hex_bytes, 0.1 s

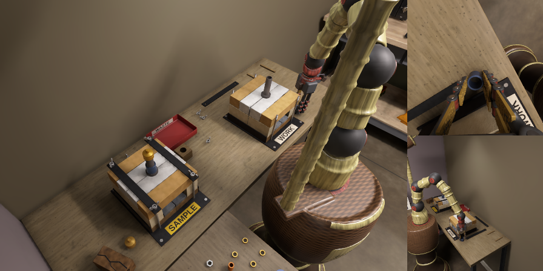R 478 947 1050, -1 100 0, 27 0 -96, 34. Base. Camera 981, 0 74 67, 100 0 0

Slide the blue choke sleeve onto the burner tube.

8027FF7AB800800800D3A800800800
